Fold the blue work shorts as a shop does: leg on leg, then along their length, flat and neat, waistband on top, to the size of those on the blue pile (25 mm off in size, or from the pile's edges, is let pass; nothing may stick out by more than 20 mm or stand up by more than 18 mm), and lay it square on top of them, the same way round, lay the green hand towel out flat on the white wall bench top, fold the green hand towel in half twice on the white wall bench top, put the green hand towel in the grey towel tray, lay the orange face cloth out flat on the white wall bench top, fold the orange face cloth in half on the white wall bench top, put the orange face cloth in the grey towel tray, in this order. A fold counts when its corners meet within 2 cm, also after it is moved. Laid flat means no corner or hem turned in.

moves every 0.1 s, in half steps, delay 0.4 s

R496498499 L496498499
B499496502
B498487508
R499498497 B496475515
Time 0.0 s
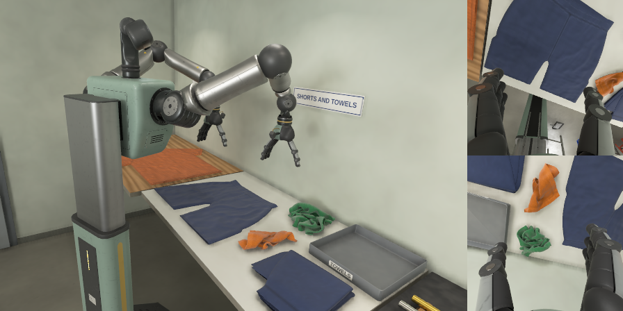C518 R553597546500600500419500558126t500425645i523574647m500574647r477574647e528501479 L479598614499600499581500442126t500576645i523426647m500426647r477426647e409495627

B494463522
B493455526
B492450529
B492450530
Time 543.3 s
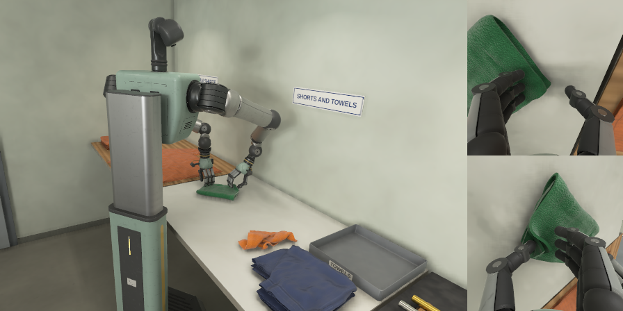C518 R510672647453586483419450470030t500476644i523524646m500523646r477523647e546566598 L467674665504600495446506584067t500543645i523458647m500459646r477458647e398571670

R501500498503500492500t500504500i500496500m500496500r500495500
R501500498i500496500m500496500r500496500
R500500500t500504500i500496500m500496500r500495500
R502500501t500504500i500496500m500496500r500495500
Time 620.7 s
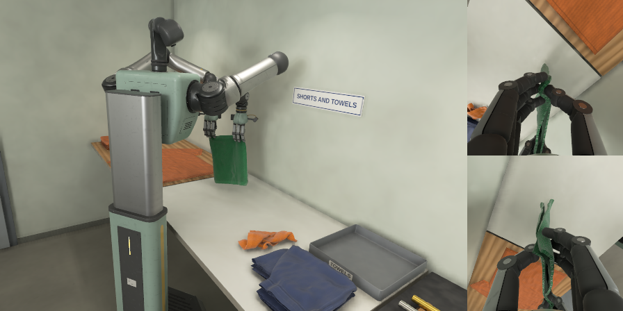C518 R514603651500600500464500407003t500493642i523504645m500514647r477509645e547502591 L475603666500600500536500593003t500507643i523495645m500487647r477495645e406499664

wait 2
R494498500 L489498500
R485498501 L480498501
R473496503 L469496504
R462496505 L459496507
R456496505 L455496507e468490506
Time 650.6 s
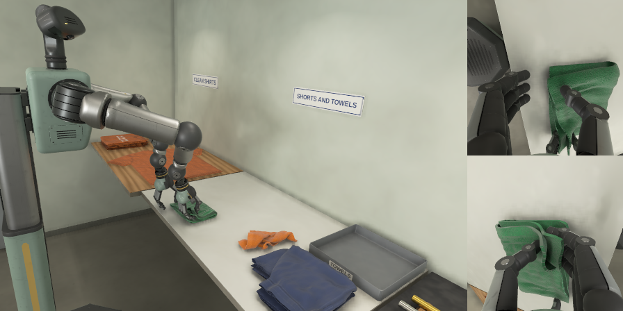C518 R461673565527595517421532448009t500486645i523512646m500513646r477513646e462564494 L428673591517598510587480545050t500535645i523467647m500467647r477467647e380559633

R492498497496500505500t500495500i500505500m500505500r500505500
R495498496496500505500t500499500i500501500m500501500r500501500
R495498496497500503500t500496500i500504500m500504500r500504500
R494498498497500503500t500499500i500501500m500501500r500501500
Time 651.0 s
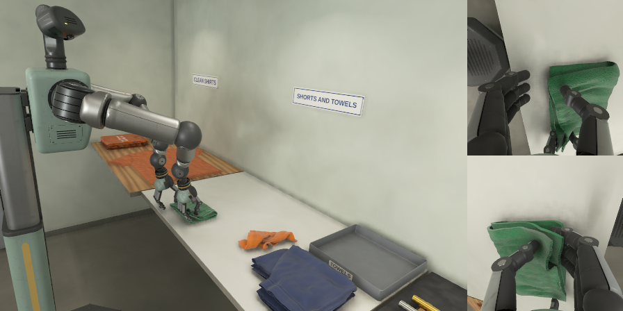C518 R460674565520597513419524447017t500482645i523516647m500516646r477516647e462563494 L428673591517598510587480545050t500535645i523467647m500467647r477467647e380559633

R492498497499500504500t500495500i500505500m500505500r500505500e498494510
R493498495499500504500t500499500i500501500m500501500r500501500e499494508
R495498496497500503500t500496500i500504500m500504500r500504500
R494498498497500503500t500499500i500501500m500501500r500501500
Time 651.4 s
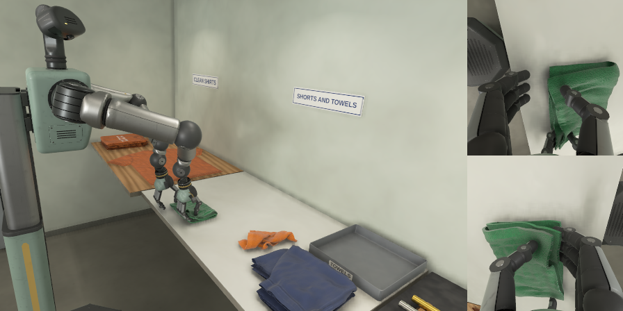C518 R459674564517598511418520446023t500479645i523519647m500520646r477520647e462563495 L428673591517598510587480545050t500535645i523467647m500467647r477467647e380559633

R494498498t500495500i500504500m500504500r500504500
R493498495499500502500t500499500i500501500m500501500r500501500
R493498495499500504500t500496500i500504500m500504500r500504500
R493498495t500499500i500501500m500501500r500501500
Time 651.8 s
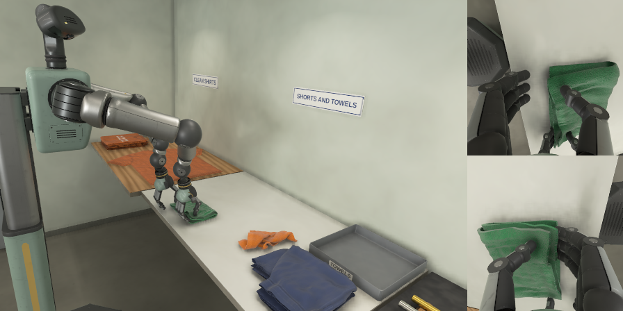C518 R458674563514599509418516446030t500475645i523523647m500523647r477523647e462562497 L427673591517598510587480545050t500535645i523467647m500467647r477467647e380559633

R493498495t500496500i500504500m500504500r500504500
R493498495497500501500t500499500i500501500m500501500r500501500
Rt500496500i500504500m500504500r500504500
Rt500493500i500506500m500506500r500506500
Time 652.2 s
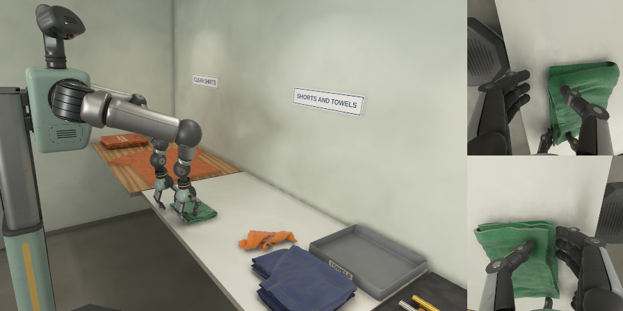C518 R457674563512599508417514446035t500473645i523525647m500525647r477526647e462562496 L428673591517598510587480545050t500535645i523467647m500467647r477467647e380559633

R496498499t500490500i500510500m500509500r500509500
R494498498499500502500t500488500i500511500m500511500r500511500
Rt500489500i500510500m500510500r500510500
hold
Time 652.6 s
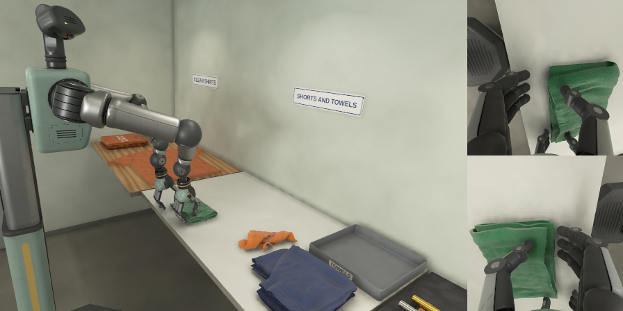C518 R456674562511599507417513445042t500470645i523529647m500529647r477529647e462562497 L428673591517598510587480545050t500535645i523467647m500467647r477467647e380559633

hold
hold
hold
R498492499 L498494499
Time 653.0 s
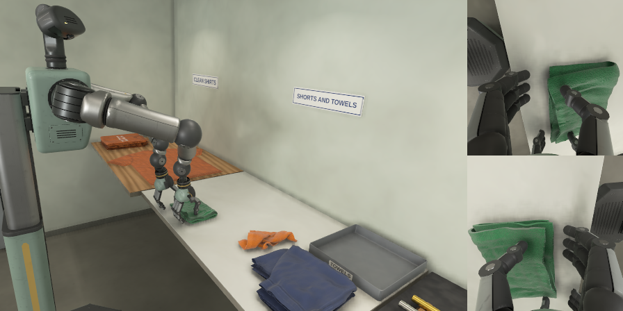C518 R455674562510599506417512445065t500458645i523541647m500540647r477541647e462562497 L428673591517598510587480545050t500535645i523467647m500467647r477467647e380559633

R498484499 L498486499
R498474499 L498474499
R498464499501500498500 L498466499
R496460499504500495500 L498464499501498496500
R496462499508500490500t500501500i500498500m500498500r500499500 L498462499503496492500
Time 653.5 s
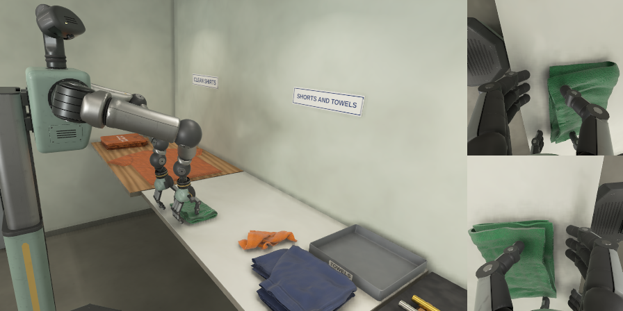C518 R455673562510599506417512445069t500455645i523542647m500542647r477543647e462561496 L428673591517598510587480545050t500535645i523467647m500467647r477467647e380558633

R496466501511502487500t500505500i500495500m500495500r500495500 L497466501505496487500
R492468504514500484500t500508500 L497468503506496483500e495484509
R492470505515500482500t500504500i500495500m500495500r500495500 L498470506507496481500e497480508
R491472507515500482500t500505500i500495500m500495500r500495500 L499472508507494481500e495488507
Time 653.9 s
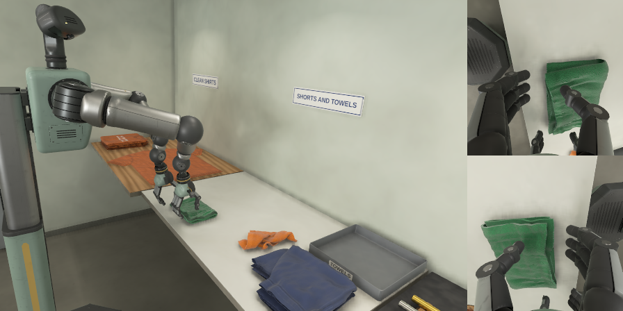C518 R455667562512599508417514445069t500455645i523542647m500542647r477543647e464558494 L428667591519598510587479545050t500535645i523467647m500467647r477467647e379555635

R490474509517500483500t500505500i500495500m500495500r500495500 L498476510507494481500
R490478511517502483500t500505499i500498500m500498500r500498500 L500478513509494482500
R489484513515502482500t500501500i500499500m500499500r500499500 L500482513508494484500
R486486514512500483500t500502500i500499500m500499500r500499500 L502486513506496483500
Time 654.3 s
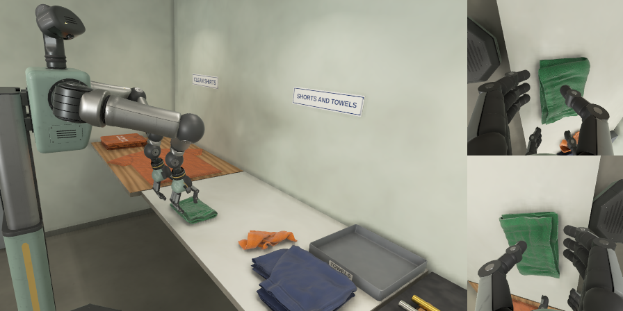C518 R454660562523596517420529448060t500460645i523538647m500538647r477538647e465556490 L428660592529594515582467547050t500535645i523467647m500467647r477467647e378551637

R489490513512500485500t500501500 L500490513506496483500
R491494512511500487500 L498494512505496487500
R491498507508500490500r500499500 L499498508503498491500
R492498504504500495500 L501498504502498494500
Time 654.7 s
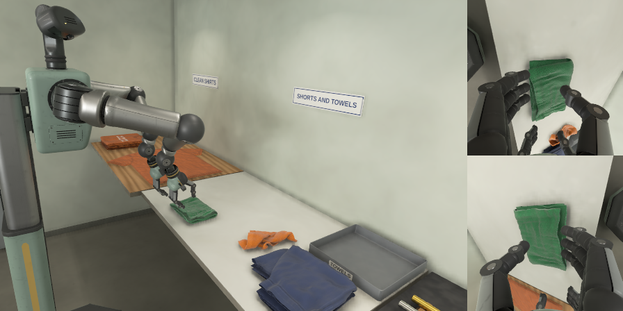C518 R453655565536589528424545453052t500464645i523534647m500534647r477535647e465557489 L428655594541589522575454548050t500535645i523467647m500467647r477467647e377550638

R496498501503500499500
hold
hold
hold
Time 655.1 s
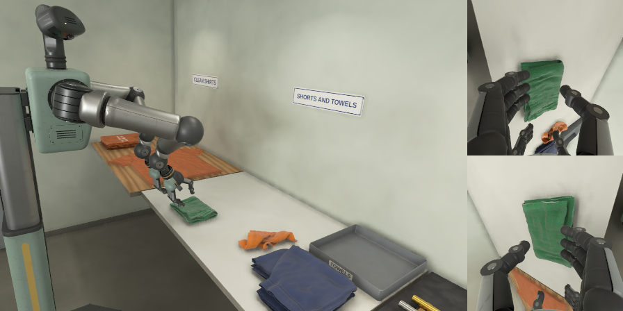C518 R452654568544583534429556457051t500465645i523534647m500534647r477534647e464559491 L429654597549583525568445548050t500535645i523467647m500467647r477467647e376551640

B499500500
B492499500
B478496501
B463493501
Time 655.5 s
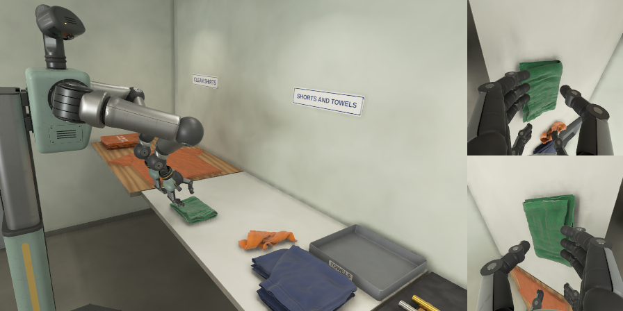C518 R451654568545582535429556458051t500465645i523534647m500534647r477533647e464559491 L429654597550583526567444548050t500535645i523467647m500467647r477467647e376551640

L491492490503500499500 B452491501
R490494492 B445490501
B444490501
L501500503 B448491501
